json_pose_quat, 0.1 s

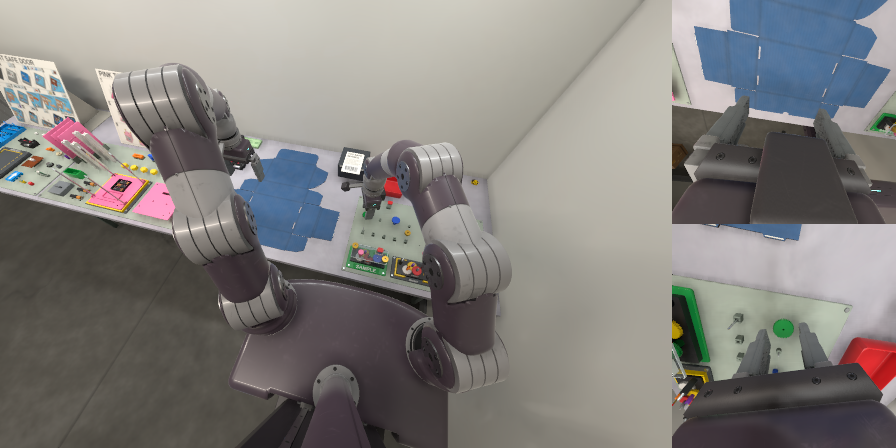R 482 14 48, -1 -1 -100, 94 33 -1, 42. L 417 417 212, 0 0 -100, 0 -100 0, 94. Base. Camera 7 18 753, 48 12 -87, 24 -97 0
{"right": {"position": [0.482, 0.014, 0.048], "rotation": [0.001, -0.577, -0.817, 0.004], "gripper": 0.042}, "left": {"position": [0.417, 0.417, 0.212], "rotation": [0.001, 1.000, 0.000, -0.001], "gripper": 0.094}, "base": [0.000, 0.000, 0.000]}

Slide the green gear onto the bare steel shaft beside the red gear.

{"right": {"position": [0.481, 0.014, 0.042], "rotation": [0.003, -0.575, -0.818, 0.003]}, "base": [0.000, 0.000, 0.001]}
